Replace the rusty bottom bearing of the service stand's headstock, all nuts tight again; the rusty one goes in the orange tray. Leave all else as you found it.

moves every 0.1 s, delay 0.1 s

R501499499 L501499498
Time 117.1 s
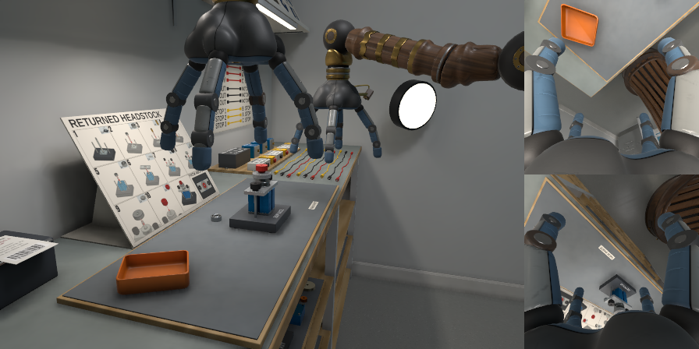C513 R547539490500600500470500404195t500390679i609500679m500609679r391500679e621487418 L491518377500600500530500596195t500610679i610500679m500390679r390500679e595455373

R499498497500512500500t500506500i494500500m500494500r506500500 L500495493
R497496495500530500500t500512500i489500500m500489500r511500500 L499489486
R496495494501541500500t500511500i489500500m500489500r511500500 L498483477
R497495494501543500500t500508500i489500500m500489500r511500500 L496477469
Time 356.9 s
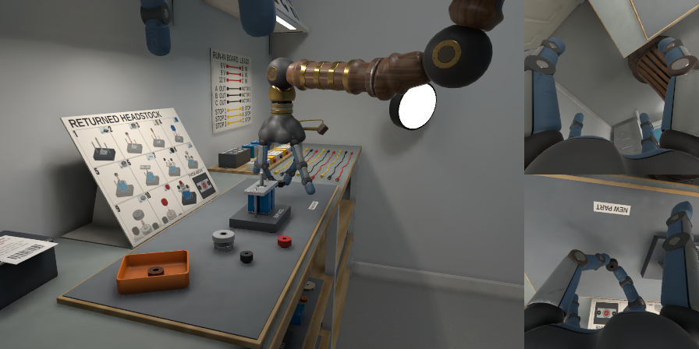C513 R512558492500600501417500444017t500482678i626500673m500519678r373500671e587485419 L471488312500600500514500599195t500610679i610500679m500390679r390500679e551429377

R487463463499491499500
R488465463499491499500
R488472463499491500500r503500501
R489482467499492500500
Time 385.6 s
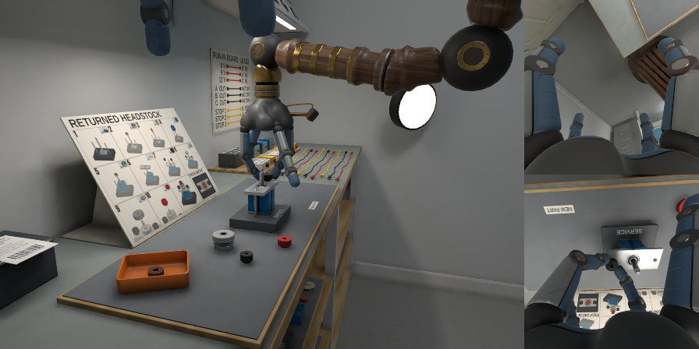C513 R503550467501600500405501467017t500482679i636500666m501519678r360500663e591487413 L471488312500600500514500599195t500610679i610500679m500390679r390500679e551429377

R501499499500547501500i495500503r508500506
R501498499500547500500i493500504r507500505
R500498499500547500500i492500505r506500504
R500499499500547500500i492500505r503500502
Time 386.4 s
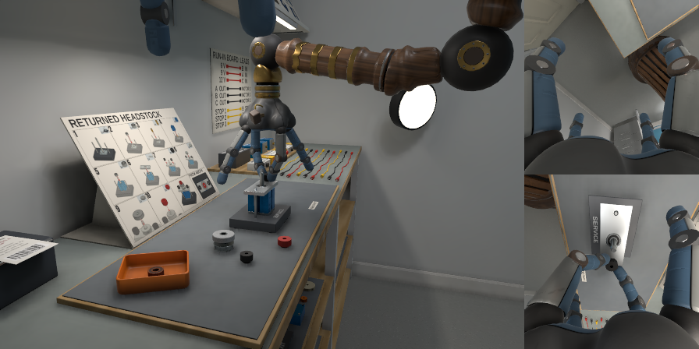C513 R502550467500600499449501586017t500482679i621500675m500519679r372500672e591487413 L471488312500600500514500599195t500610679i610500679m500390679r390500679e551429377

R501498499500527501500i496500502
R501499499500509500500
hold
R501498499
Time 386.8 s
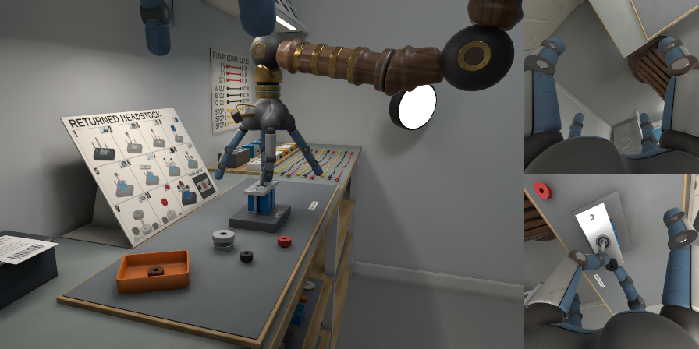C513 R502550467500600499489501599017t500482679i617500677m500519679r373500672e591487412 L471488312500600500514500599195t500610679i610500679m500390679r390500679e551429377

Rt500507496i499500500m500489494
Rt500503499m500496498
R501498499501498500500t500499500i501500500m500501500
R501499499500495500500t500499500m500501500
R501499499500490500500t500499500m500502500
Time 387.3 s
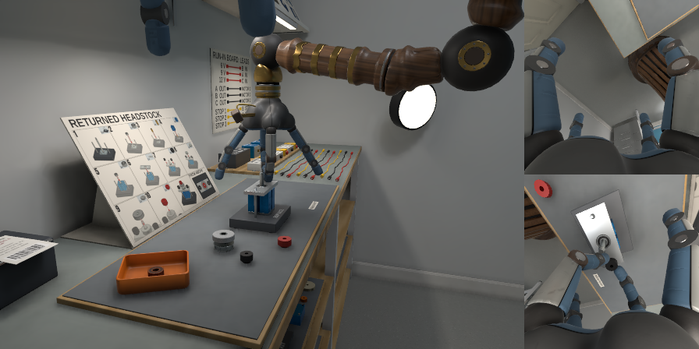C513 R502550467500600500487500599020t500480679i617500677m500520679r373500672e591487412 L471488312500600500514500599195t500610679i610500679m500390679r390500679e551429377

R501499499500475500500t500498500m500502500
R501499499500460500500t500497499m500503500
R501499499500454500500i501500499m500502500r499500499
R501499499500453500500t500498500i514500492r490500493
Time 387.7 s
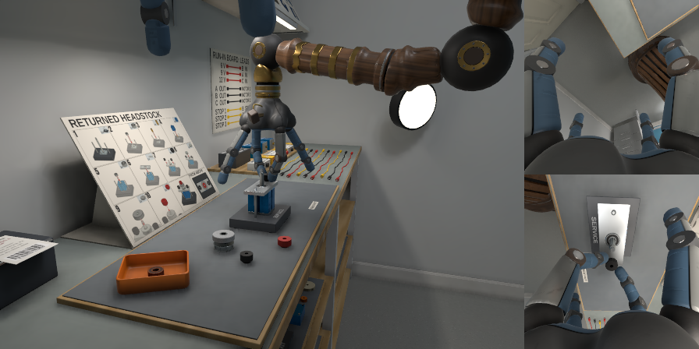C513 R502550467500600499452501588024t500478679i617500677m500522679r373500672e591487413 L471488312500600500514500599195t500610679i610500679m500390679r390500679e551429377

R501499499500453500500i517500490r489500492
R501499498500453500500i516500490r489500492
R501499498500453500500i514500489r491500492
R501499499501453500500i512500491r492500493
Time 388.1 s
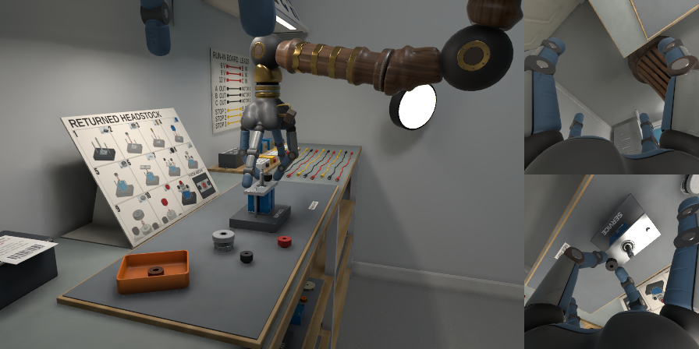C513 R503550467501600499403501525027t500476679i635500666m500523679r361500664e591487413 L471488312500600500514500599195t500610679i610500679m500390679r390500679e551429377

R501499499501453500500
R501499499500453500500i504500496r497500497
R501498499500453500500r497500497
R501498499500456500500i501500499
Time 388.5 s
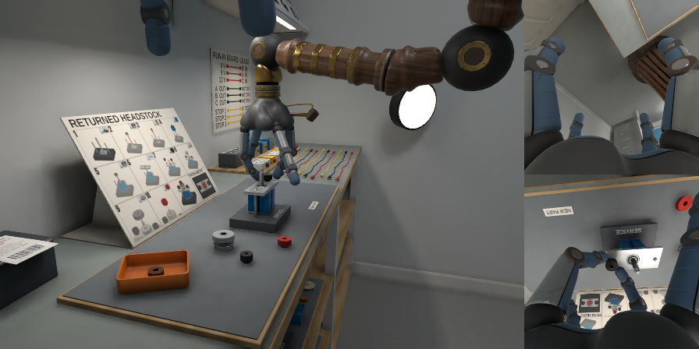C513 R503550467501600500408500462027t500476679i645500659m500523679r359500662e591487413 L471488312500600500514500599195t500610679i610500679m500390679r390500679e551429377

R501499499500473500500r494500494
hold
hold
hold
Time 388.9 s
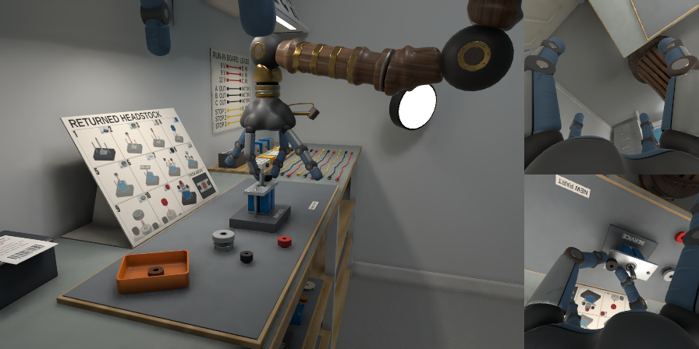C513 R503550467501600500432500427027t500476679i646500658m500523679r360500663e591487413 L471488312500600500514500599195t500610679i610500679m500390679r390500679e551429377

Rt500505500m500495500
hold
R501499499500501500500t500506500m500495500
R501499499500502500500t500501499m500498499
R501499498500505500500t500505497i498500502m500492496r495500496
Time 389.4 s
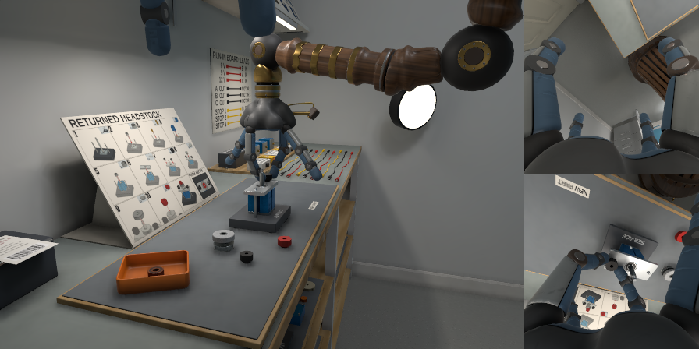C513 R503550467501600500431500428020t500480680i646500658m500520680r360500663e591487413 L471488312500600500514500599195t500610679i610500679m500390679r390500679e551429377

R501499498500510500500t500508495i492500506m499487493r499500499
R501499499500525500500t500511494m499485491r504500503
R501499499501540500500i492500506r508500506
R501498499501546500500i492500506m500485492r506500505
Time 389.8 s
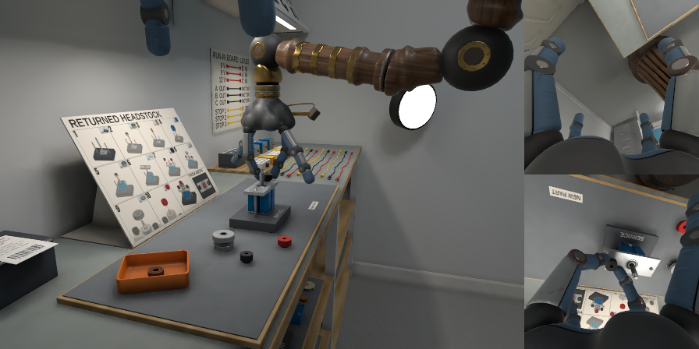C513 R503550467501600499417500444018t500481678i639500663m500519679r362500665e591487413 L471488312500600500514500599195t500610679i610500679m500390679r390500679e551429377

R501498499500547500500i492500505r503500502
R501498499500547501500i492500505r501500501
R501498499500547501500i492500505r502500501
R501499499500547500500i492500505
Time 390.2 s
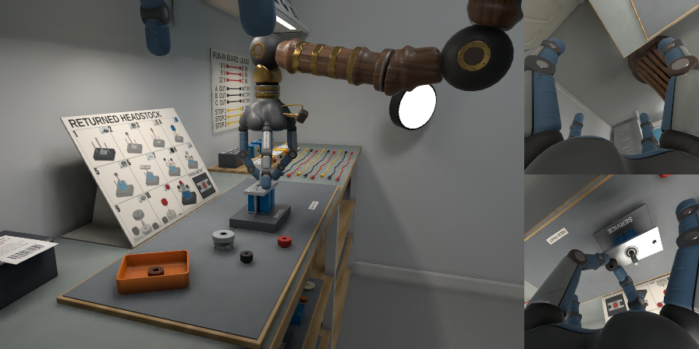C513 R503550467500600500401500512018t500482678i630500669m500519679r369500670e591487413 L471488312500600500514500599195t500610679i610500679m500390679r390500679e551429377

R501499499500547500500i492500504
R501498499500547500500i491500504m499485492
R501498499500547500500
R501499499500547500500
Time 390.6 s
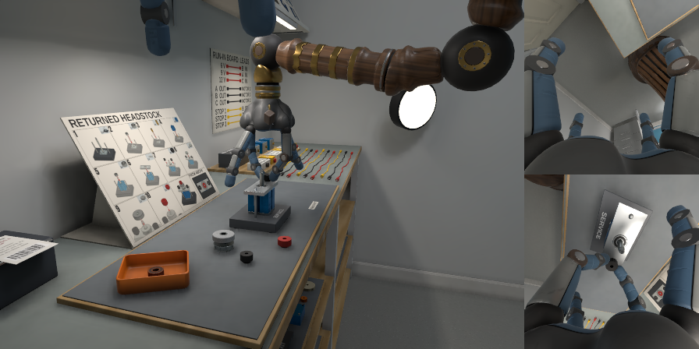C513 R503550467500600500434500575018t500482678i620500675m501519679r376500674e591487412 L471488312500600500514500599195t500610679i610500679m500390679r390500679e551429377

R501499499500543501500
R501498499500526501500
R501498499500509500500
hold
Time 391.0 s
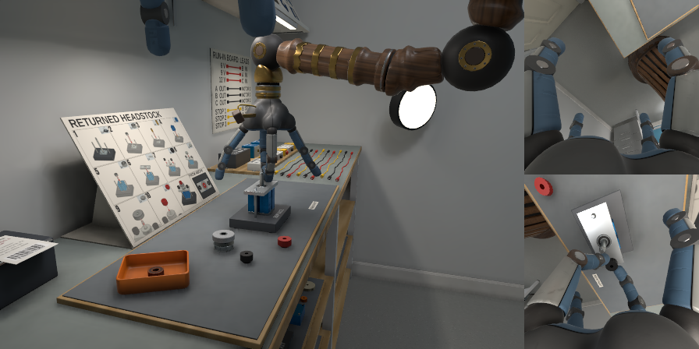C513 R503550467500600500488500599018t500482678i616500676m501519679r376500674e591487412 L471488312500600500514500599195t500610679i610500679m500390679r390500679e551429377

hold
Rt500507496i499500501m499489494r496500497
R501499499500498500500t500503499i500500501m500496498r498500499
R501499499500495500500t500499500i500500499m500501500r499500500
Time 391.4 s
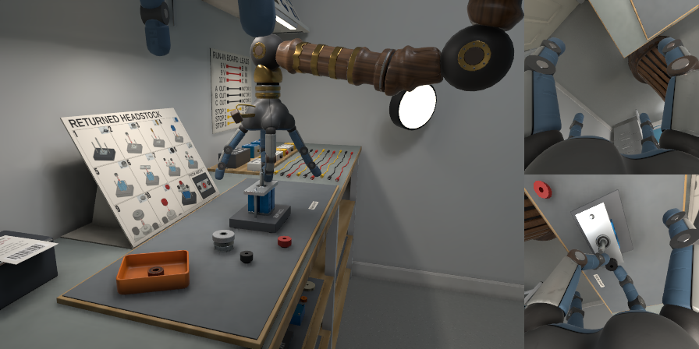C513 R502550467500600499489501599018t500481678i616500676m501519679r377500675e591487412 L471488312500600500514500599195t500610679i610500679m500390679r390500679e551429377

R501498499500490500500t500499500i500500499m500501500
R501499499500475500500t500498500m500502500
R501499498500460500500t500498500i501500500m500502500r501500500
R501499498500454500500t500498500i506500498m500503500r496500498
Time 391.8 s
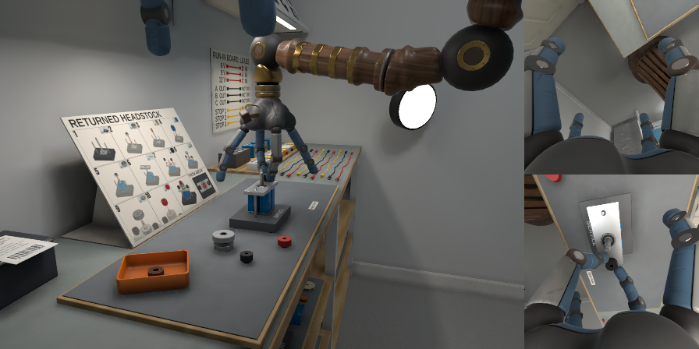C513 R502550467500600499468501595022t500479679i616500676m500520679r376500674e591487413 L471488312500600500514500599195t500610679i610500679m500390679r390500679e551429377

R501499499500453500500i510500496r493500496
R501499499500453500500i508500496
R501499499500453500500t500499500i514500492r489500492
R501499499500453500500i515500490r492500494
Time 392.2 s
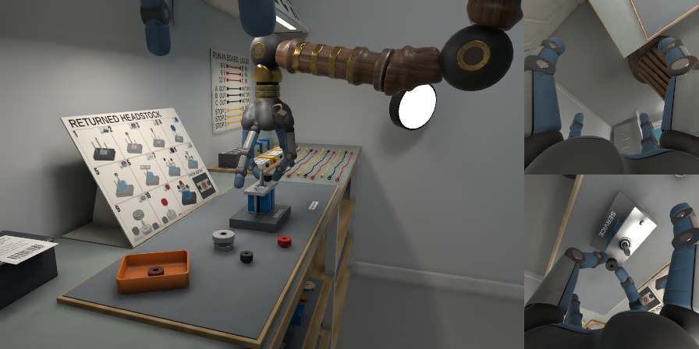C513 R503550467501600499409501542026t500477679i626500672m500523679r370500670e591487413 L471488312500600500514500599195t500610679i610500679m500390679r390500679e551429377

R501499499500453500500i515500489
R501499499501453500500i510500492r495500496
R501499499501453500500i507500495
R501499499500453500500i504500497r488500490
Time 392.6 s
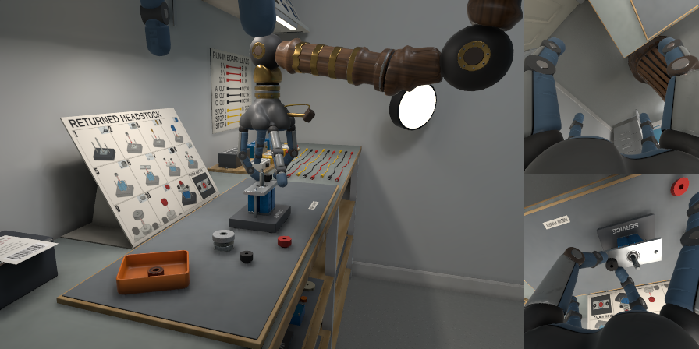C513 R503550467501600500404501471027t500477679i643500660m500523679r365500667e591487413 L471488312500600500514500599195t500610679i610500679m500390679r390500679e551429377

R501499498500456500500
R501499498500473500500r492500493
hold
hold
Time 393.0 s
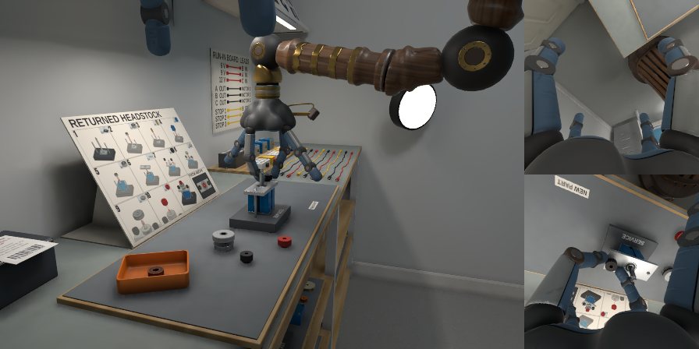C513 R503550467501600500431500428027t500477679i646500658m500523679r355500659e591487413 L471488312500600500514500599195t500610679i610500679m500390679r390500679e551429377

Rr497500497
Rt500503500m500497500r497500497
Rt500505500m500495500
Rt500505500m500495500
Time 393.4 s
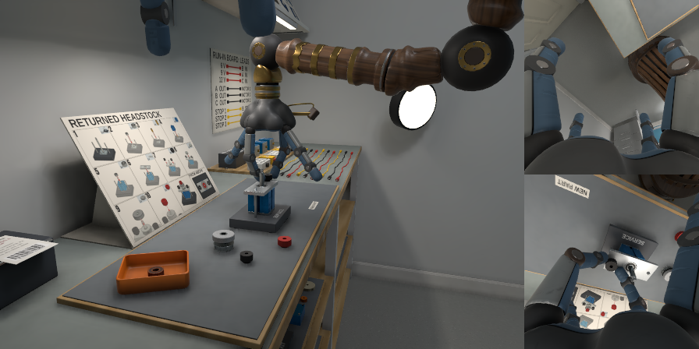C513 R503550467501600500431500427024t500478679i646500658m500522679r357500660e591487413 L471488312500600500514500599195t500610679i610500679m500390679r390500679e551429377

R500498499500501500500t500501500m500495500
R500499499500502500500t500503498m500495497r497500498
R501499499500504500500t500507496i497500502m499490494r500501500
R501499499500510500500t500512493i493500506m499486491r505500504
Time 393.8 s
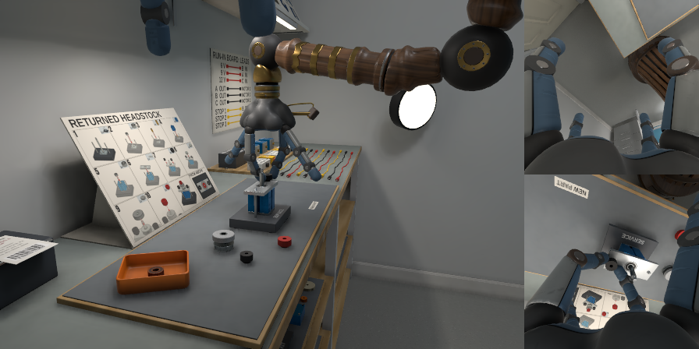C513 R502550467501600500429500429020t500480679i645500658m501519679r356500660e591487413 L471488312500600500514500599195t500610679i610500679m500390679r390500679e551429377

R501499499500525501500t500511494i492500506r508500506
R501498499501540501500i492500506m499486492r508500506
R500498499500546500500i492500506r508500506
R500498499500547500500i492500505r508500505
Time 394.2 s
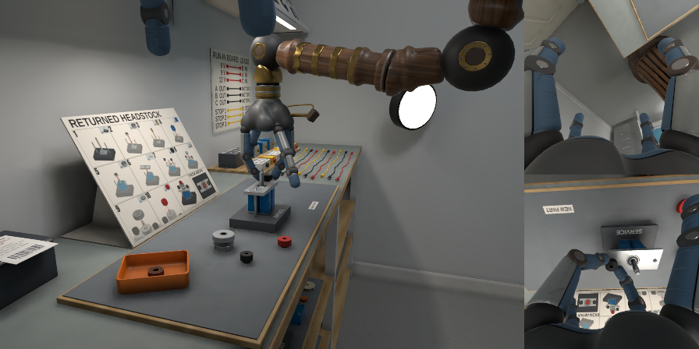C513 R503550467500600500405500467018t500481678i636500666m501519678r364500666e592487413 L471488312500600500514500599195t500610679i610500679m500390679r390500679e551429377

R500498499500547500500i492500505r508500505
R501498499500547500500i492500505r508500505
R501498499500547500500i492500505r508500505
R501498499500547500500i491500505r508500504
